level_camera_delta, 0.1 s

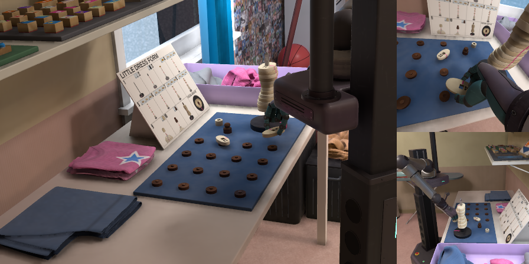R 197 721 1772, -30 91 -30, -63 5 78, 24, tips 15 20 124, 15 74 126, 7 44 69, -10 41 61, -22 40 55. Base. Camera 783, -3 37 93, 100 7 0

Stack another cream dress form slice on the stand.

R500487499505500503485t500506499i501495499m500500500r500500500l500500500 B500500500
